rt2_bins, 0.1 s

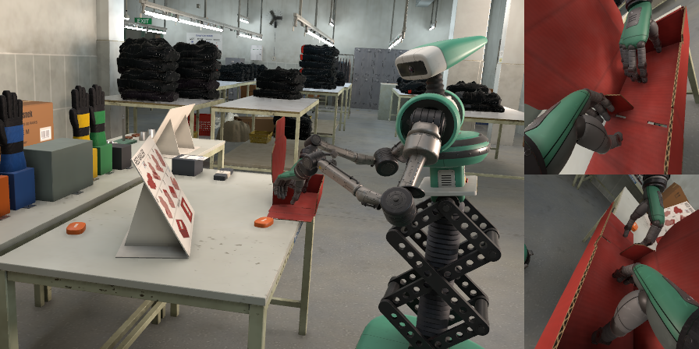R 520 5 795, 11 3 -99, -4 100 3, 96, tips 15 -12 122, 21 106 124, 4 105 125, -13 107 122, -28 104 102. L 500 198 822, 17 -12 -98, -80 56 -21, 36, tips 15 -26 124, 21 -83 125, 4 -70 125, -13 -72 122, -28 -75 109. Base. Camera -86 1941 1305, 36 -91 -21, -92 -38 5

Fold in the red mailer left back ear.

0 128 128 128 128 128 128 23 128 128 128 128 128 128 128 128 128 128 128 128 128 128 128 133 118 128 129 128 141 184 129 121 126 128 134 127 128 129 127 128 128 128 128 128 128 128 128 128
